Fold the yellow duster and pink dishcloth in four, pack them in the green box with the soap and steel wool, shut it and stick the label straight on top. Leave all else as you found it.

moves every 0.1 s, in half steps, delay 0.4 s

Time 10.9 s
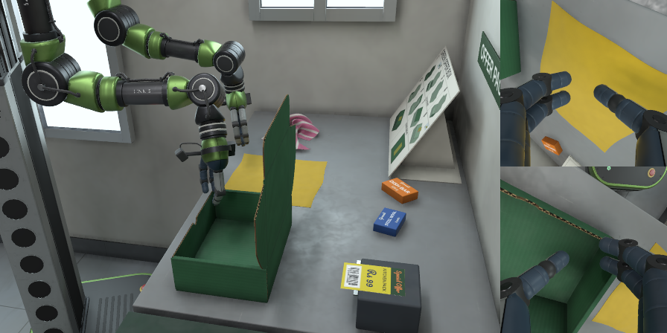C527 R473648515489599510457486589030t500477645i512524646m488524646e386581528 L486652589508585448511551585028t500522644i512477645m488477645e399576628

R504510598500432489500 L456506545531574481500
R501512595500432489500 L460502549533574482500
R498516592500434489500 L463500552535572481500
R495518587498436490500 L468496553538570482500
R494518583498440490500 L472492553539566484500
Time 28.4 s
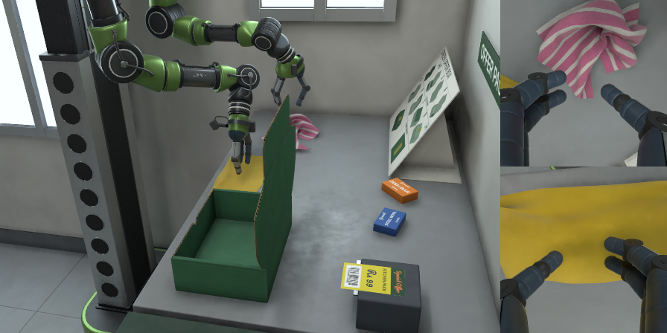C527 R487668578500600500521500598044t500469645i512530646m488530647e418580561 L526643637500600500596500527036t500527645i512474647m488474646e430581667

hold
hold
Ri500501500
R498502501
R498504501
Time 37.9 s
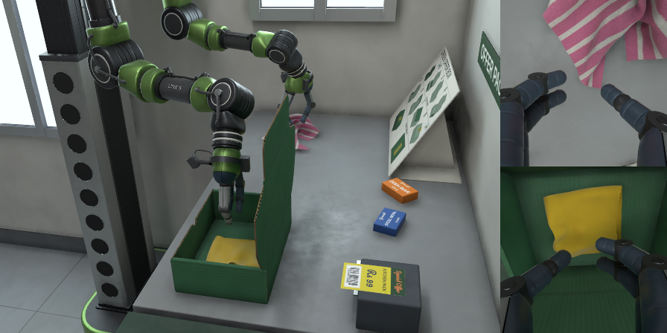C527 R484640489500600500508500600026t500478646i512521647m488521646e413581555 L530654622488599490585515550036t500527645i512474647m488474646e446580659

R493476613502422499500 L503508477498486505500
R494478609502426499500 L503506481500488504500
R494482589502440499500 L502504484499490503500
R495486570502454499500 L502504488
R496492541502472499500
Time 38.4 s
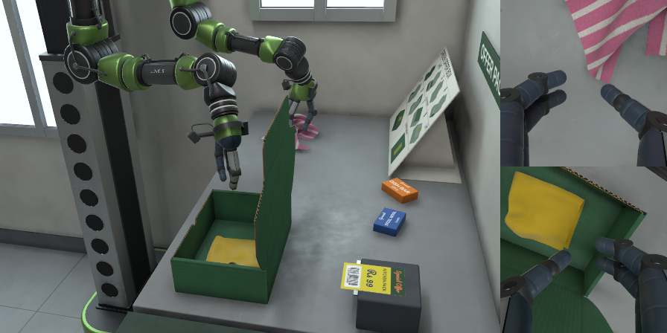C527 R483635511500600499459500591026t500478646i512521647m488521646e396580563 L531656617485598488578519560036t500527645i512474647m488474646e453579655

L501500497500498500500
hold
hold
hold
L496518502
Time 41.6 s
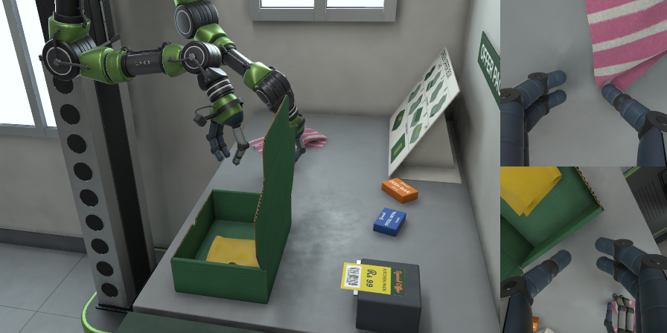C527 R482632526500600500429500570026t500478646i512521647m488521646e387578564 L512671585481598495594520528038t500529646i512474647m488474646e455577643

L433502491499516503500
L461502495t500499500
L482502499t500499500
Lt500499500
hold
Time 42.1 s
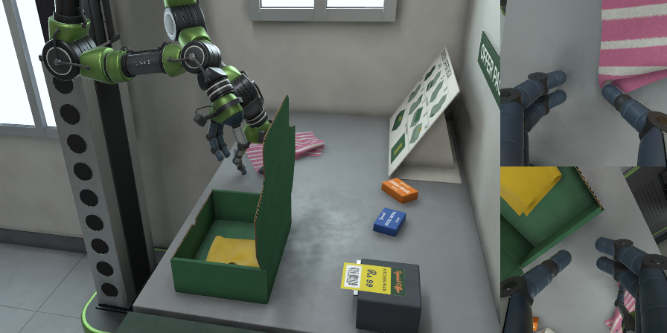C527 R482632526500600500429500570026t500478646i512521647m488521646e387578564 L491671580480598498597520510037t500528646i512474647m488474646e446579648

Lt500499500
L498496501500500500500
L498478501
L503456501498500501500
L529434503494500496500
L562424509489500489500t500501500
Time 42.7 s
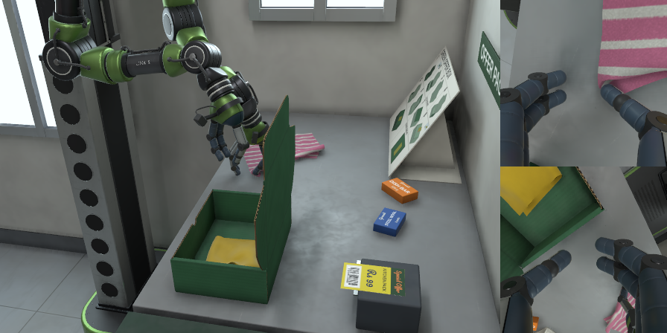C527 R483632526500600500429500570026t500478646i512521647m488521646e387578564 L490671580480598498597520510036t500527645i512474647m488474646e446579649

L600438516485498480500
L624458522483498475500
L639480531484498472500
L642492538483498470500
L641498547484500468500
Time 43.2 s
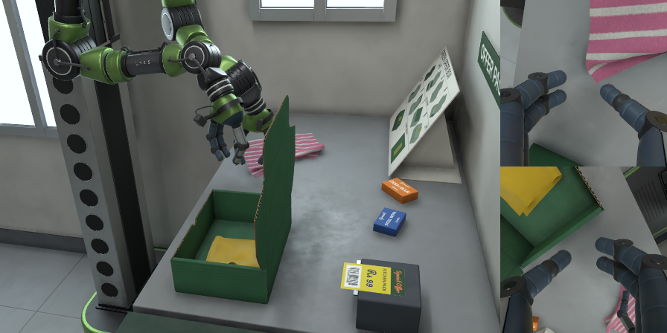C527 R482632526500600500429500570026t500478646i512521647m488521646e387578564 L499659581484599493598516509036t500527645i512474647m488474646e445580653

L638500555486500467500
L630500560490500465500
L620500562493500468500
L595500555495500474500
L568500543496500480500
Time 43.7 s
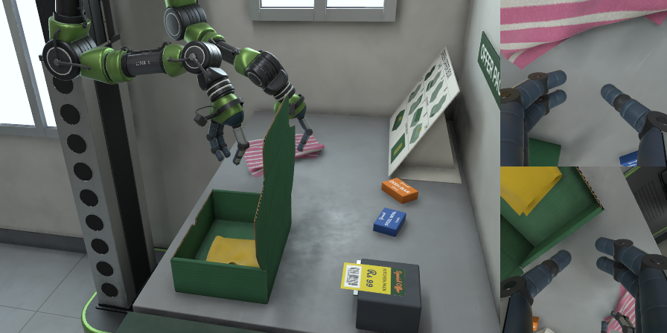C527 R483632526500600500429500570026t500478646i512521647m488521646e387578564 L528657588504598482600497509037t500527645i512474647m488474646e448580654

L539500527
L518500512499500492500
hold
hold
hold
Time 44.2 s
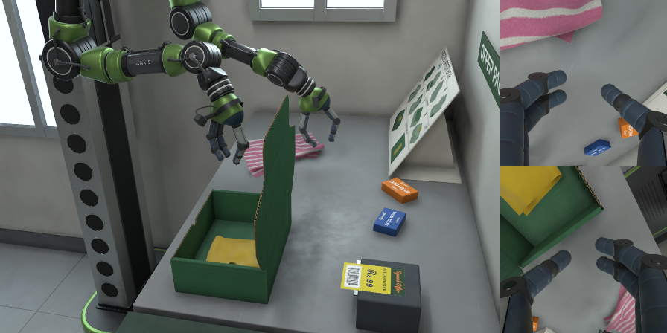C527 R483632526500600500429500570026t500478646i512521647m488521646e387578564 L548657598520595478598481509037t500527645i512474647m488474646e451579655

hold
L496518506
L495538509500498500500
L493554514
L491556515
L491552519
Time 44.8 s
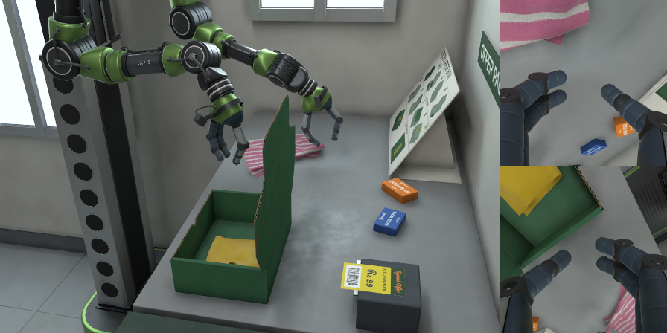C527 R482632526500600500429500570026t500478646i512521647m488521646e387578564 L548657598522595478597480509037t500527645i512474647m488474646e451579654

L489542520
L491526515499500498500
hold
L497504503
hold
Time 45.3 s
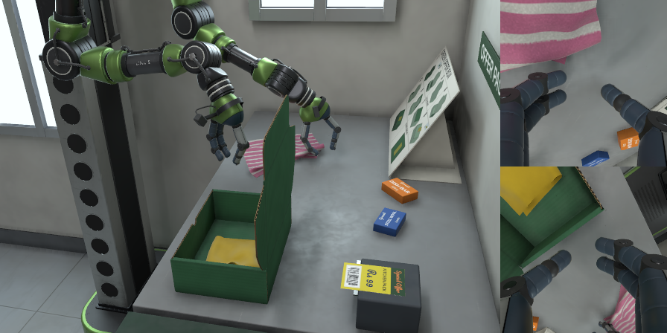C527 R483632526500600500429500570026t500478646i512521647m488521646e387578564 L547668601522595478597480510037t500527645i512474647m488474646e453579653

hold
Li500499500
hold
hold
L506500498
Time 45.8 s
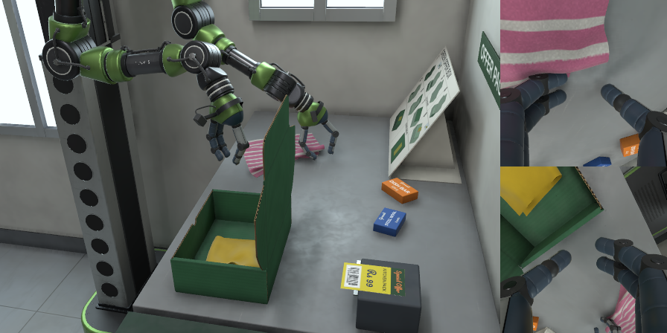C527 R482632526500600500429500570026t500478646i512521647m488521646e387578564 L547670602523595478597479510036t500527645i512475646m488474646e453579654

L520502490i500498501
L539502479
L559502469
L570502460
L570500451i500497501
L562500450i500496502
L546500455
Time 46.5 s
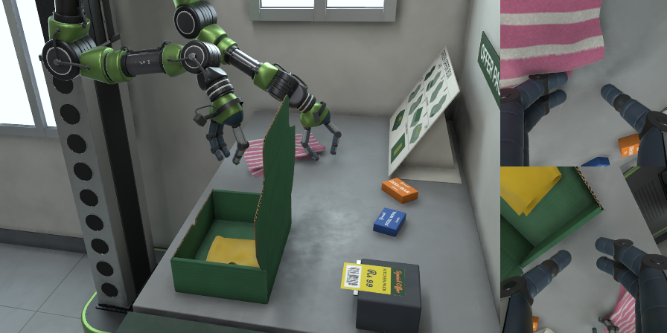C527 R482632526500600500429500570026t500478646i512521647m488521646e387578564 L550670600523595478597479510036t500527645i512475646m488474646e459577650

L528500469
L512500482i500495502
L501500493500500500500
hold
Li500495502
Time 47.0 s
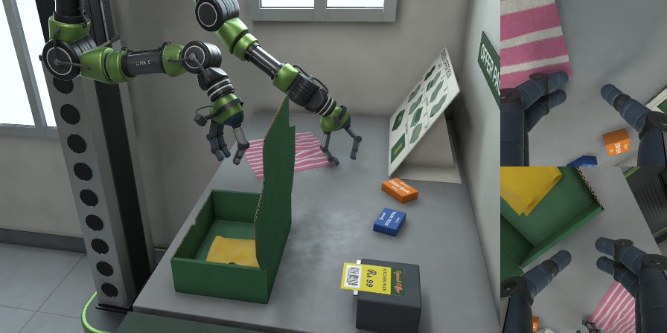C527 R483632526500600500429500570026t500478646i512521647m488521646e387578564 L564670590522595478597479510036t500527645i512476646m488474646e477568638

Li500494502
R501500502t500496500i500504500m500504500 L498498501
R512508508500496500500t500495500i500505500m500505500 L499482503
R527516517500490500500 L497462508502498499500i500493502
R545526529500482500500 L488442529504492498500
R561534542500474500500 L476432556507484497500i500502499
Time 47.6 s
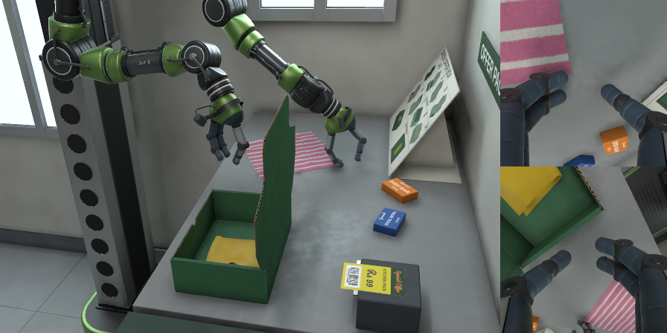C527 R482632526500600500429500570027t500477646i512521647m488521646e387578564 L564670589522595478597480510036t500527645i512475646m488474646e479567637

R576542557499468498500 L461444582510478498500i500504498
R588548569500464500500 L449464595511474500500i500504499
R592552580500462500500 L442484598510474504500
R594550589500460500500 L434494595511476506500
R587548598500460500500 L427498589511478511500i500501500
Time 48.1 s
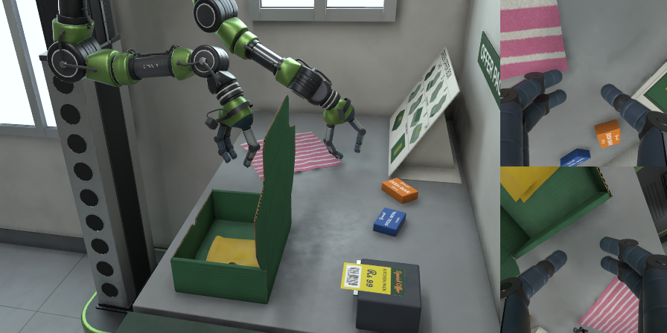C527 R490637531500600500422500562036t500473646i512526647m488526646e393580560 L563662594524595482597478514038t500527645i512470648m488474646e465575646

R584544606502460499500 L418498584510480513500
R575542612501460497500 L410498581508480514500
R570538616501460497500 L403498578507484517500
R564536621502462499500 L397500574506486519500
R558532623502462499500 L394500568505488522500
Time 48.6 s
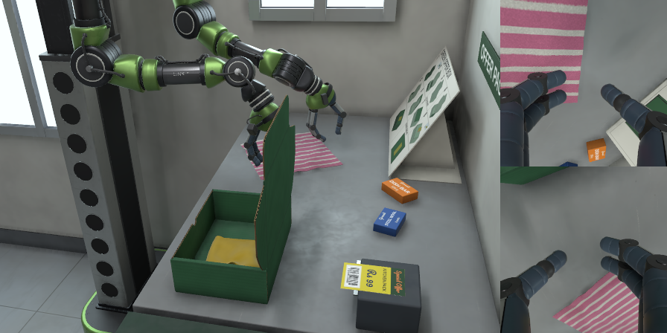C527 R511648550499600499407499536036t500473646i512526647m488526646e409581557 L548658615522597494593481530037t500527645i512473647m488474646e450580656

R549528621502464499500 L395500559503490523500
R539522614502468499500 L400500551502492521500
R528516592502474499500 L417500539501494517500
R519510570502482499500 L436498529501496513500
R509506542502488499500 L461498516
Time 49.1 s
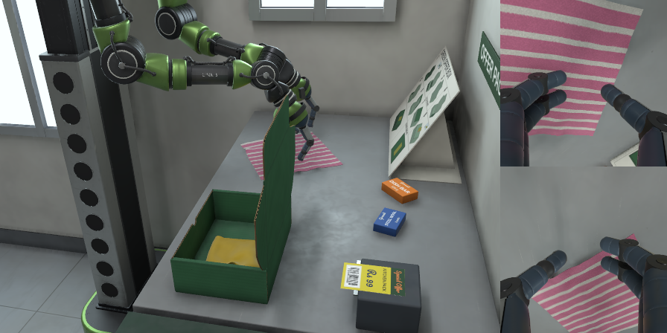C527 R524655572499600499401499511036t500473646i512526647m488526646e425580560 L530658629511599499592491539037t500527645i512474647m488474646e434581666

hold
R500500504502498499500 L494500500501500502500
hold
hold
L498498501
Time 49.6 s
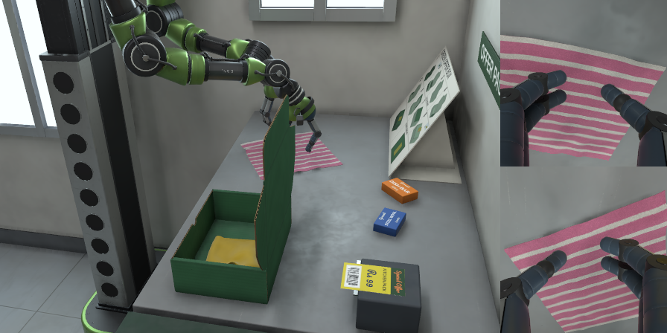C527 R529658588499600499400499496036t500473646i512526647m488526646e432578564 L516658636501600500591499542037t500527645i512474647m488474646e426580670

hold
R497502499 L498502501
R498518496 L496518502
R500536494499500498500 L496534502500498500500
R500550494 L496550502
R500556496 L496556502
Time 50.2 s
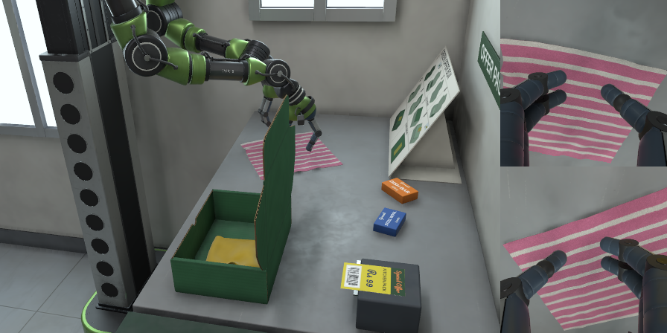C527 R529658589500600500400500495036t500473646i512526647m488526646e432578564 L515659636500600500591500542037t500527645i512474647m488474646e427580670

R501554497 L496554502
R499548498 L496546502
R497532499 L498530501
L498516501
hold
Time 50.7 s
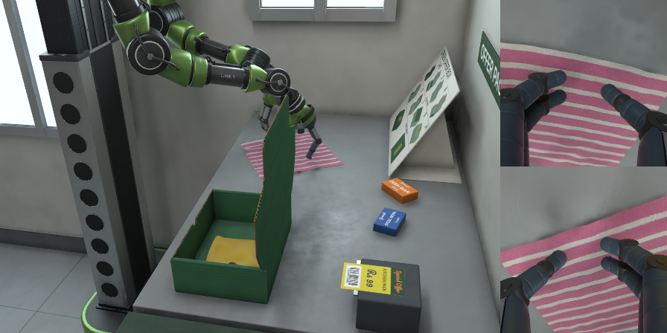C527 R529667588500600500400500495036t500473646i512526647m488526646e436577565 L515667637500600500590500543037t500527645i512474647m488474646e429580669

hold
hold
Ri500501500
hold
R498502501 L498502501
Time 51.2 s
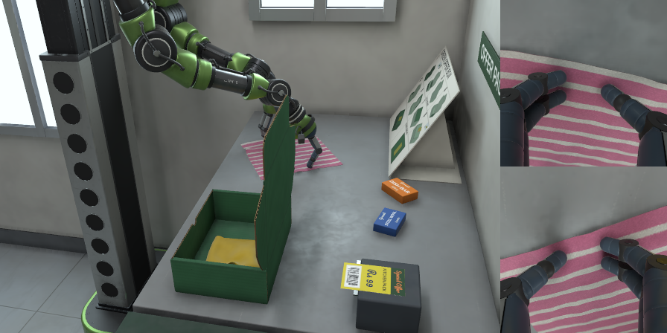C527 R529672588500600500400500495036t500473645i512525646m488526646e438576566 L515672637500600500590500543036t500527645i512474647m488474646e430581668

R498504501 L498504501
hold
Rt500499500
hold
Lt500499500
Ri500501501
Rm500500501
Lm500499500
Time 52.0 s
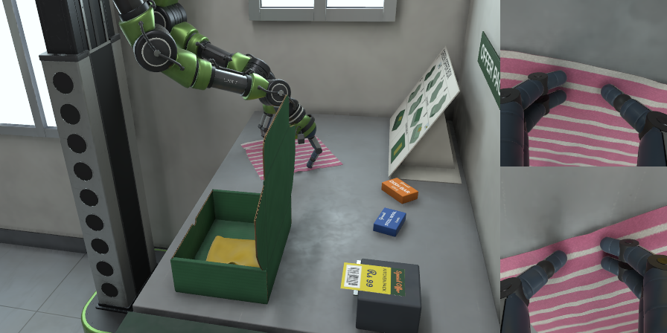C527 R529672588500600500400500495036t500473645i512526646m488526646e438576566 L515672637500600500590500543036t500527645i512474646m488474646e430581668

Rt500503501i500497501m500496501 Lt500496500i500504500m500504500
Rt500504500i500495500m500495500 Lt500495500i500505500m500505500
R497502499t500505500i500495500m500495500
Rt500505500i500495500m500494500 Lt500496500i500505500m500505500
Rt500505500i500495500m500495500 Lt500496500i500504500m500504500
R496504500t500505500i500495500m500495500 L496504500t500496500i500504500m500504500
R496504500t500505500i500495500m500495500 Lt500496500i500504500m500504500
Rt500505500i500495500m500495500 Lt500496500i500504500m500504500
Rt500505500i500495500m500495500 Lt500496500m500504500
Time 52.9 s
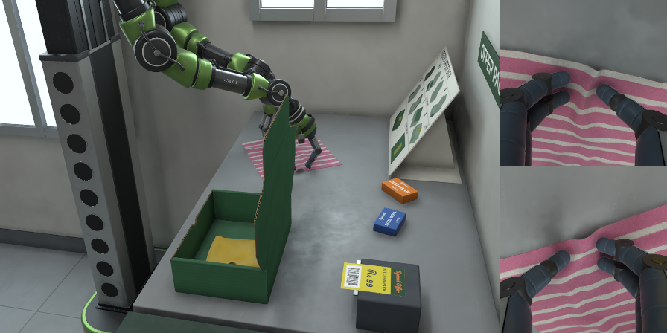C527 R530672588500600500400500495025t500478645i512520647m488520647e438576566 L515672637500600500590500543025t500522645i512479646m488480646e431581668

Rt500505500i500495500m500495500 L498504501t500496501i500504501m500504501
Rt500504500i500496500m500495500 Lt500496501m500504501
Rt500504500i500496500m500495500 L498506501t500496500i500504500m500504500
R497504499t500504500i500496500m500495500 Lt500495500i500505500m500505500
Rt500504500i500496500m500495500 L496504502t500495500i500505500m500505500
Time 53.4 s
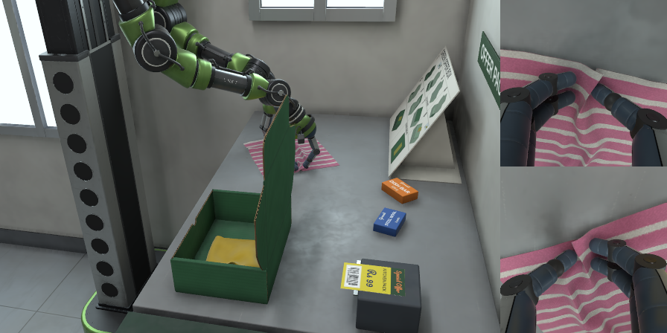C527 R529672588501600500400501495010t500486645i512513646m488513647e438576566 L515672637500600500590500543014t500515645i512485646m488485646e430581668

Rt500504500i500495500m500495500 Lt500496500m500505500
Rt500499500i500495500m500494500 Lt500496500i500504500m500505500
Rt500500499i500499500m500494500 Lt500496500i500505500m500505500
Rt500505498i500496498m500495498 L496506502t500495500m500505500
R497504499t500516493i500489495m500490494 Lt500499500i500506500m500506500
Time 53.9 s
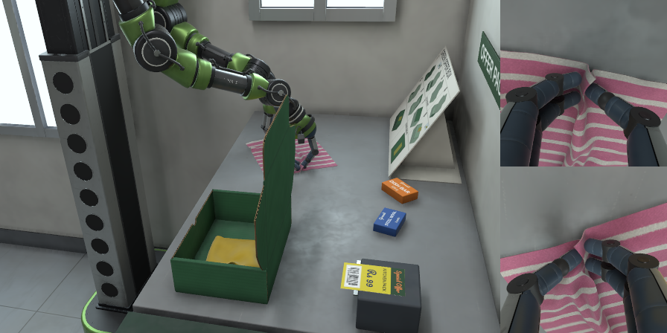C527 R530672588501600500400501495001t500490646i512509647m488507647e438576566 L515672637500600500590500543000t500509645i512491646m488492647e431581668

Rt500524488i500483492m500484491 L496506502t500500499i500507499m500502499
Rt500525486i500481490m500481489 Lt500497499i500503499m500504499
L498504501t500487494i500508495m500510495
Rm500481490 Lt500478489i500514492m500516492
Ri500482491 Lt500473484i500520489m500521488
R497504499 L496504502t500474485m500521489
hold
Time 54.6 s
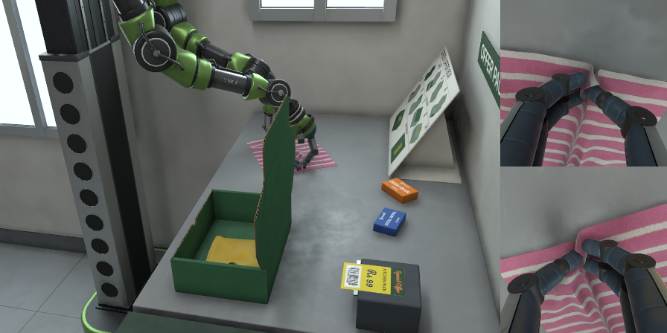C527 R529672588500600500400500495000t500491645i512506646m488505647e438576566 L515672637500600500590500543000t500508646i512494647m488495648e430581668

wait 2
R497486488500504500500 L507486491500506500500
R498468475500510500500 L519468479500512500500
R497440458500518500500 L538440460500520500500
R497420447500524500500 L548420449500528500500
R496406439500528500500 L555406440500532500500
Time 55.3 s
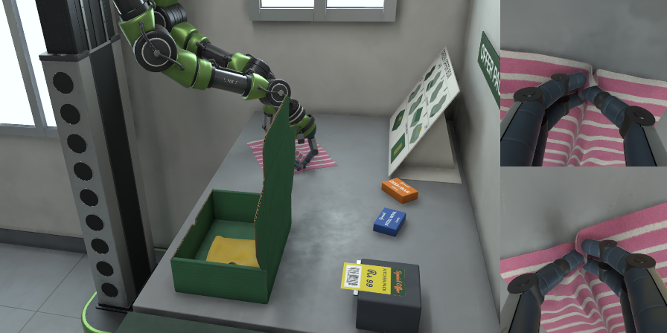C527 R529672587500600500400500496000t500491645i512506646m488505647e438576566 L515672637500600500591500542000t500506645i512494647m488495647e430581668

R496402434500530500500 L557402439500534500500
R496402434500530500500 L559400438500536500500
R497402436500530500500 L561400438500536500500
R498398438500528500500 L559398440498534501500
R497398441501528502500 L555398444498532501500
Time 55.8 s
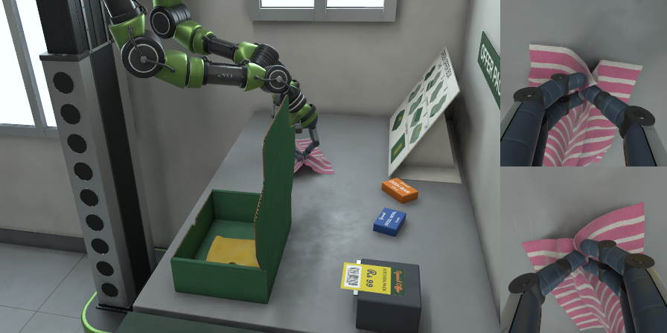C527 R529654576501600500401501514000t500493644i512505646m488505646e430579562 L526654625500600500597500522000t500506645i512494647m488495647e435581665

R496400445499526503500t500521488 L550400449498530501500
R495412452498524501500 L543412454500528500500
R492454464497518499500 L527454467500520500500i500519490m500520489
R489500479 L512500482501512497500
R487538490499504498500 L498540494500506496500
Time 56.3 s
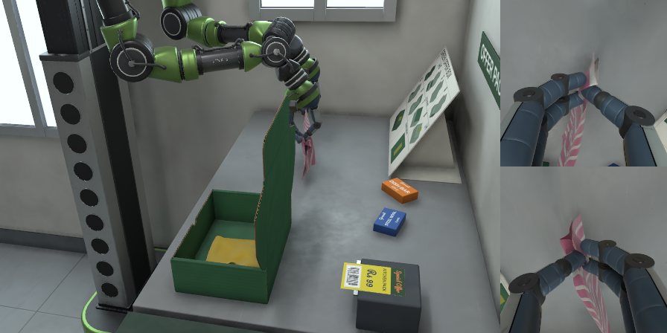C527 R529636564500600501405500532000t500493644i512505646m488505646e426579559 L537636615500600500600500501000t500506645i512494647m488495647e445580659

R486556497498502496500 L492556501
R483562501 L483562505498500496500
R476564504496500495500 L475564508498500494500
R454564510497500493500 L453566513499500492500
R431566516495500489500 L431568521500500489500
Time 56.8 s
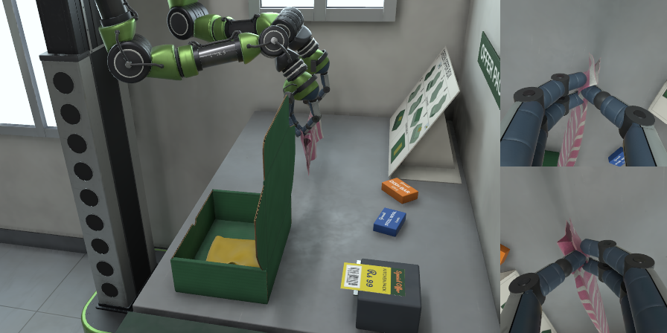C527 R527636560502600500408502539000t500494644i512505646m488505646e424580559 L540636610501600500600499491000t500506645i512494647m488495647e448580657

R408570524495500487500 L407568526498498486500
R394570527493500483500 L393570530499498483500
R388572528492498482500 L387572530498498479500
R388574528491498480500 L387576530498500479500
R388574528491498480500 L387576530497500477500
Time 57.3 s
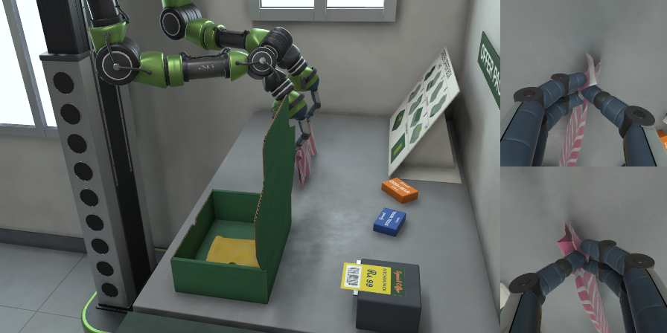C527 R516649563508600497409508540000t500494644i512505646m488505646e413581558 L529649612508600499599492491000t500506645i512494647m488495647e439581663

R388574528491500480500 L387574530497500477500
R384566529490500476500 L383566532498500475500
R384556529489500474500 L383556532497500473500
R398542526491498478500 L399540527498502475500
R421528518493498483500 L421526523496502480500
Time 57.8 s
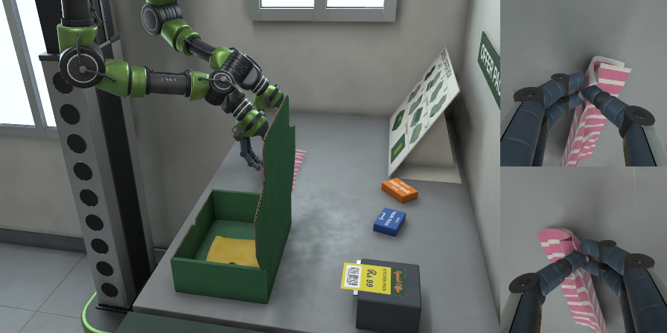C527 R496662568520598491410522539000t500494644i512505646m488505646e394580552 L509662617522598498597478492000t500506645i512494647m488495647e424579677

R452516509 L452514516
R476508504498500494500 L476508510
R491504499499500498500
hold
hold
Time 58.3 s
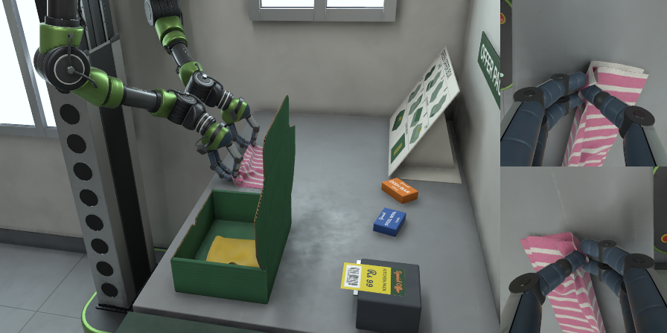C527 R478670572534593485415537537000t500494644i512505646m488505646e390577540 L491670622537593496593463492000t500506645i512494647m488495647e426576691

R496502500
hold
hold
R491502499t500517491i500487493m500485492 L493502505t500480488i500516492m500517491
R486502502t500501497i500502498m500501497 L488502507t500495495i500502497m500502496
R481502501t500482502i500518501m500516500 L482502508t500514500i500486500m500485500
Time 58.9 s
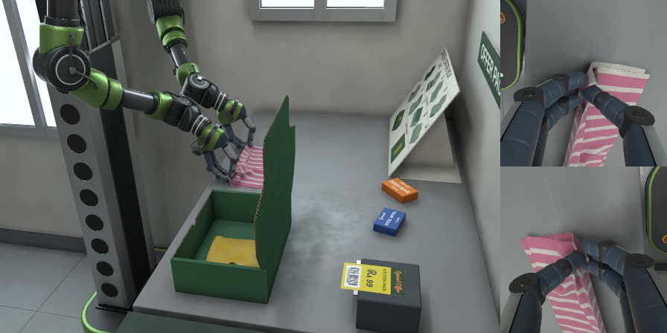C527 R477670573535593485415538537000t500494644i512505646m488505646e390577540 L490670622537593496593463492000t500506645i512494647m488495647e426576691

R480502504t500475502i500520501m500523500 L480502509502500499500t500516500i500481500m500479500
R480498504t500475503i500523501m500524501 L479498507t500523502i500479501m500479501
R481494506t500487501i500513501m500514501 L481494506t500513501i500488500m500488500
R483484505t500496500i500509500m500508500 L483484505i500495500m500496500
R484472504i500506501m500505501 L486470504t500501500i500499500m500499500
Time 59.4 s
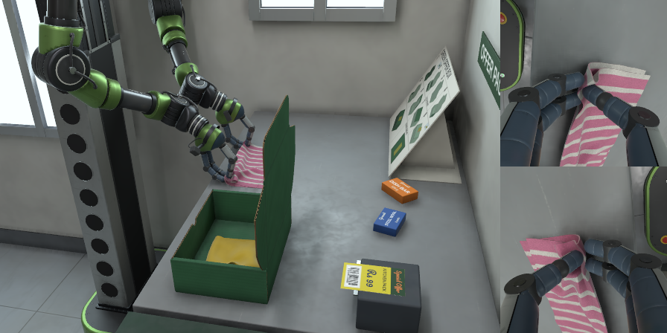C527 R475671573535593485415538537027t500476645i512520646m488520646e390577538 L487670623537593496592463492020t500518645i512481646m488481647e427576693

R490452506501502502500i500503500m500502500 L495440509499498503500
R495438509503506501500i500499500 L505414517500498506500
R502440510505514502500m500499500 L526396535501496513500
R506452510505522502500 L544388549501496517500
R513466514506526504500 L559386558500494520500
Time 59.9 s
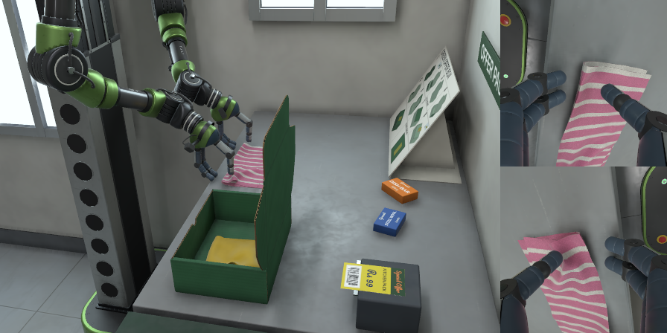C527 R472665574534593485415537537046t500469645i512532647m488531647e389576534 L485664624536593497593464492037t500527646i512473646m488474647e428574697

R519474518508530503500 L567388561500494520500
R525480522511540506500 L569410562501494519500
R531484528514554507500 L569436562502496521500
R538490534517566510500 L569464562502496521500
R544494538518576512500 L568482563502496521500
